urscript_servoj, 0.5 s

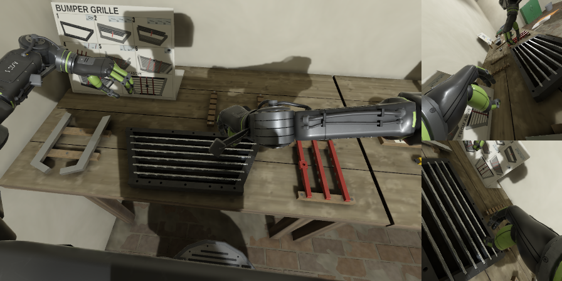R joints 87 32 -101 125 38 -68 73, 425 -8 92, 12 0 -99, 84 53 11, 25, tips 15 27 124, 24 67 125, 6 67 125, -10 40 66, -21 39 60. L joints 68 50 -63 45 -45 88 88, 547 339 118, 6 -42 -91, -15 89 -42, 39, tips 15 -20 124, 24 -74 125, 7 -74 125, -10 -40 66, -22 -39 59. Torso joints 445. Base. Head 6 55. Camera 95 9 543, 57 6 -82, 11 -99 0
servoj([1.5101, 0.5509, -1.7552, 2.1797, 0.6557, -1.1795, 1.2714]) # right
rq_move(189) # right
set_thumb([0.015, 0.027, 0.124]) # right
set_index([0.024, 0.067, 0.125]) # right
set_middle([0.006, 0.067, 0.125]) # right
set_ring([-0.010, 0.040, 0.066]) # right
set_little([-0.021, 0.039, 0.060]) # right
servoj([1.1933, 0.8784, -1.0947, 0.7778, -0.7833, 1.5383, 1.5390]) # left
rq_move(152) # left
set_thumb([0.015, -0.020, 0.124]) # left
set_index([0.024, -0.074, 0.125]) # left
set_middle([0.007, -0.074, 0.125]) # left
set_ring([-0.010, -0.040, 0.066]) # left
set_little([-0.022, -0.039, 0.059]) # left
set_torso([0.445])
set_base([0.000, 0.000, 0.0000])
set_head([0.1057, 0.9613])

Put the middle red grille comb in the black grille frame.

servoj([1.6633, 0.8903, -1.9247, 2.1984, 0.9107, -0.7165, 0.6302]) # right
set_middle([0.006, 0.067, 0.126]) # right
servoj([1.1947, 0.8770, -1.0948, 0.7740, -0.7836, 1.5409, 1.5385]) # left
set_middle([0.007, -0.073, 0.125]) # left
set_little([-0.021, -0.039, 0.059]) # left
set_base([0.000, 0.000, 0.0001])
